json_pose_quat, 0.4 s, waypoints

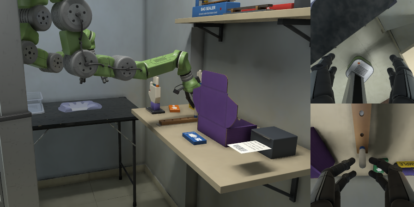R 688 -260 82, 42 -14 -90, 31 95 0, 32, tips 18 -24 147, 18 24 147, -18 23 146, -18 -23 146. L 437 339 148, 10 -2 -99, 57 -82 7, 126, tips 18 74 147, 18 -74 147, -18 -74 147, -18 74 147. Base. Camera -362 -1198 430, 62 75 -24, 77 -63 1
{"right": {"position": [0.688, -0.260, 0.082], "rotation": [0.226, 0.155, 0.961, -0.036], "gripper": 0.032, "thumb": [0.018, -0.024, 0.147], "index": [0.018, 0.024, 0.147], "middle": [-0.018, 0.023, 0.146], "ring": [-0.018, -0.023, 0.146]}, "left": {"position": [0.437, 0.339, 0.148], "rotation": [0.024, 0.952, 0.302, 0.046], "gripper": 0.126, "thumb": [0.018, 0.074, 0.147], "index": [0.018, -0.074, 0.147], "middle": [-0.018, -0.074, 0.147], "ring": [-0.018, 0.074, 0.147]}, "base": [0.000, 0.000, 0.000]}

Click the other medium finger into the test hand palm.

{"right": {"position": [0.688, -0.257, 0.082], "rotation": [0.225, 0.153, 0.962, -0.035], "gripper": 0.021, "thumb": [0.018, -0.019, 0.147], "index": [0.018, 0.019, 0.147], "middle": [-0.018, 0.018, 0.146], "ring": [-0.018, -0.019, 0.146]}, "left": {"position": [0.438, 0.340, 0.147], "rotation": [0.021, 0.953, 0.299, 0.046]}, "base": [0.000, 0.001, 0.000]}
